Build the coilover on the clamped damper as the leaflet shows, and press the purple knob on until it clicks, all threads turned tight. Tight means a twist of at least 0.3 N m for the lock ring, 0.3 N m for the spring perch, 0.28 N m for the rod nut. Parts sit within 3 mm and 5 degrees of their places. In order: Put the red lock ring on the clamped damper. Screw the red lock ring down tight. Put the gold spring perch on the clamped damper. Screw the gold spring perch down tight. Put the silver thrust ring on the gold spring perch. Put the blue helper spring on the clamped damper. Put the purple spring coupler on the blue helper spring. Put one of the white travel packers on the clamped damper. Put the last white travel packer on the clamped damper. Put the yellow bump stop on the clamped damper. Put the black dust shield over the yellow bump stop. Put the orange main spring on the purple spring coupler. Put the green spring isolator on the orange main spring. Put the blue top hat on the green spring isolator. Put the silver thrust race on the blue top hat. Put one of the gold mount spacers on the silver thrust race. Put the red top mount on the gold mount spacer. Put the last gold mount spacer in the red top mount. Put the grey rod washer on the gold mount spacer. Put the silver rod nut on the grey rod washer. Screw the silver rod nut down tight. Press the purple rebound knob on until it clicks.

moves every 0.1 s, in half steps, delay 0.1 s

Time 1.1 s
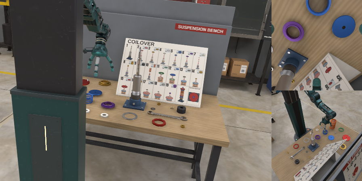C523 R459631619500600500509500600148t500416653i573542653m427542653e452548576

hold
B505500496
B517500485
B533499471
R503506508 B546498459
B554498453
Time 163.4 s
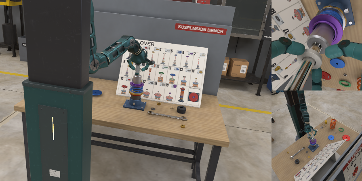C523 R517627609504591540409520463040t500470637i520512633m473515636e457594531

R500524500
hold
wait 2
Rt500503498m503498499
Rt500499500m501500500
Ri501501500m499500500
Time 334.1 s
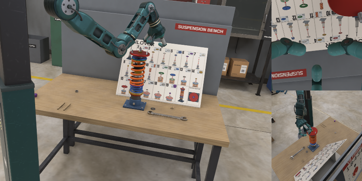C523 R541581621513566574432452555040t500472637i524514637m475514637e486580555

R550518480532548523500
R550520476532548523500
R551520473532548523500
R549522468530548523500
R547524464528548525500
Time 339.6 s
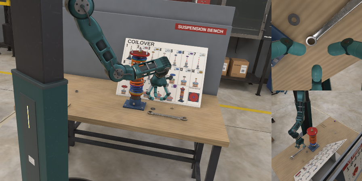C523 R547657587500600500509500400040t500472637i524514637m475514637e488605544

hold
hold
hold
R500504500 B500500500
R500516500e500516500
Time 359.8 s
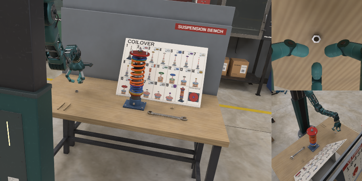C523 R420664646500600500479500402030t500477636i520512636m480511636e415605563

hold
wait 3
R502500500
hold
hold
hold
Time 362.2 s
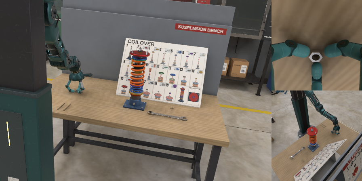C523 R420681646500600500478500402026t500479636i519511636m482511637e415602566

R500500500t500503500i496498500m504497500
Rt500503500i496498500m504497500
Rt500504500i496498500m505497500
Rt500501498i498499498m502499498
R500500500t500503497i495497496m505497495
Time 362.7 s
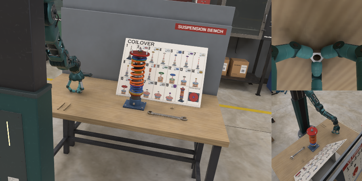C523 R420681646500600500478500402016t500484637i514508637m486508638e415602566

R500494500t500505495i492495493m508495492
R502482500m508495494
R508460503500502500500
R518442504500504500500t500504498
R539426510500508500500
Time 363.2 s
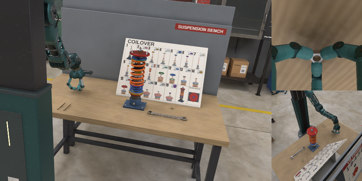C523 R421675646500600500477500403014t500485635i514508635m487508635e415603565

R561420514500514498500
R579414515498518496500
R587416510498520496500
R592414506498522496500
R592414500498522496500
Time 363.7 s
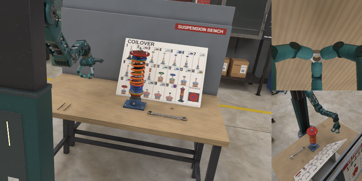C523 R440654649503600500463501407014t500484635i514508635m487508635e421601567

R589414492498522498500
R590414486498522498500
R588414480498524498500
R587414474498524498500
R583416467500524498500
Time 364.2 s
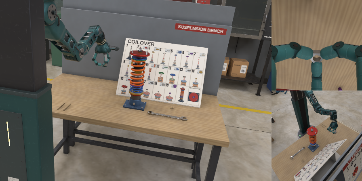C523 R464631646504600498444501417014t500484635i514508635m487508635e432593571

R582414463500524498500
R578414455498524500500
R575414451498524500500
R571414444500526500500
R568414440500528500500
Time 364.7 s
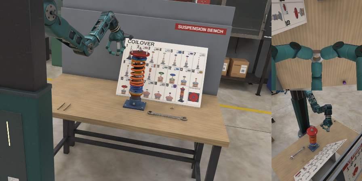C523 R485608634504600498427502431014t500484635i514508635m487508635e444586573

R564416434500528502500
R564420434502528502500
R574432436502532502500
R581448445502536504500
R584470458502538504500
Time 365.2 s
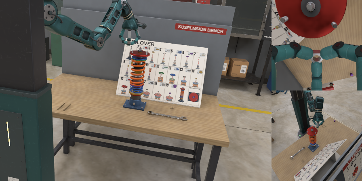C523 R503588617502600499411501454014t500484635i514508635m487508635e457577571

R577488469502534502500
R552500483502522500500
R527504490500512500500
R510504497
hold
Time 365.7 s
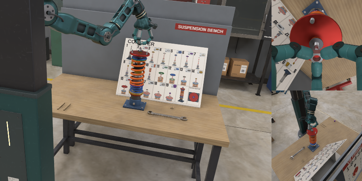C523 R518586611499600500403499475014t500484635i514508635m487508635e467569568

R498500502500500498500
hold
hold
R500504500
R498510500
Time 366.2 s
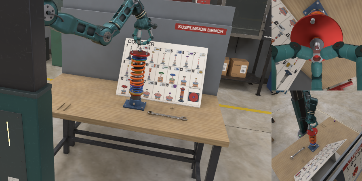C523 R518586611500600500403500475014t500484635i514508635m487508635e466569568

R498518500
R498522502502500500500
R498526502
R500524500
R500518500
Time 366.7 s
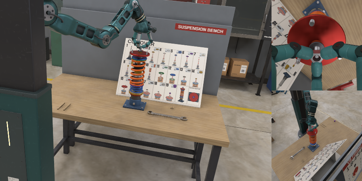C523 R518591612500600501403500475014t500484635i514508635m487508635e465572567

R500512500
hold
hold
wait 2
R498502500500518500500t500508495i488492491m512492491
R498502502500538500500t500513491i482489485m518489485
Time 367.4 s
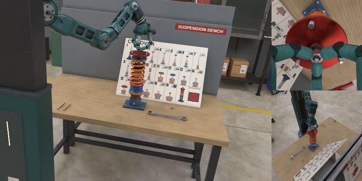C523 R518593612500600501403500475015t500484635i514508635m487508635e465574567

R498502502500562502500i482489485m518489485
R498502502500580502500t500513491i482489485m518489485
R498502502498588500500i482489485m518489485
R498502502498588500500i482489484m518489484
R498502502500584500500i482489484m518489484
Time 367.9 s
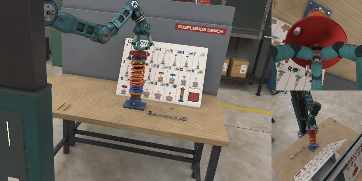C523 R518593612500600501405499532014t500485635i513508635m487508635e464566571

R498500504500572500500t500510493i486491489m514491489
R498494502498540500500t500504498i495497497m505497497
R498490502498502500500t500499500i500500501m500500501
R498490502500458500500t500498500i501501500m499501500
R498492502502424500500t500498499i502501499m498501499
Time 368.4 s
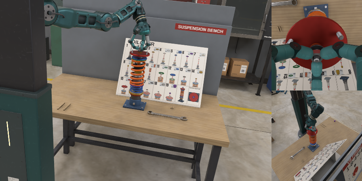C523 R518593612500600500430500571015t500484636i514508636m487508636e466553574

R496496500500406500500t500498499i502501499m498501499
R498500498500402500500m498501500
R500504498500402498500m498501500
R502502498500410498500t500500501i499499501m501499501
R500500498500446500500i497498501m503498501
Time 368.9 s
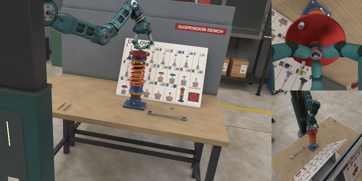C523 R517592612500600501400500498021t500480635i516509636m484509636e464571569

R500498498500492500500
R500500500500542500500i496498500m504498500
R500502502500578500500i496497500m504497500
R500502502500594500500t500502499i498499498m502499498
R500500502500598500500t500507497i492495494m508495494
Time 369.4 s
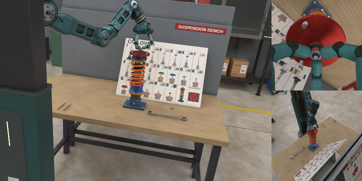C523 R517592612500600501400500503017t500480636i513508637m487507637e464570569

R502502502500594500500t500512493i485492487m515491487
R502500502498588500500t500514491i482490485m518490484
R502500500498558500500t500506496i491495494m509495494
R500500500500516500500t500499500i500500501m499500500
R500500500500470500500t500498500i501501500
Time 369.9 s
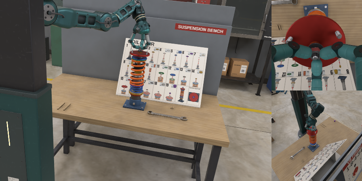C523 R517592612500600500431500572015t500482636i513507636m488507636e466551574

R500502500500432500500t500497500i502501500m498501500
R500502498500408500500t500496500i503502500m497502500
R500502498500402500500i503502500
R500500498500400500500
R500500498500404500500t500503500i499500500m501500500
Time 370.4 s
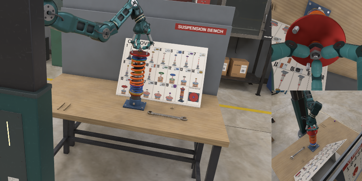C523 R517592612500600500402500521021t500478636i515509636m485508636e464567571

R500500498500434498500t500506500i496498500m504498500
R502500498502478498500
R500500500502528500500t500505500i496498500m504498500
R500500502500570502500t500504501i501500500m500500499
R500502502500592502500t500502498i495497496m505497496
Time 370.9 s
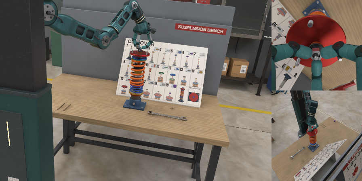C523 R517592611500600501403501477016t500483636i514508637m487508637e465573567

R500502502500600500500i495497496
R498502502498596500500
R498502502498590500500t500502498m506497497
R500500500498568500500t500502499i497498498m503498498
Rt500501500i501500500m501500500
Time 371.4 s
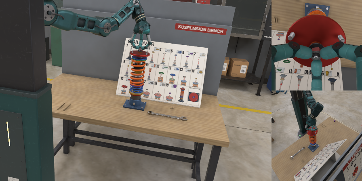C523 R517592612500600501422500562015t500483635i513508636m488507636e465556574

R500500500500484500500t500499500i501501500m499501500
R498502500500442500500t500498500i502501500m498501500
R498502500500414500500t500497500i503502500m497502500
R500502500500402500500t500497500i503502500m497502500
R500500498500400500500t500498500
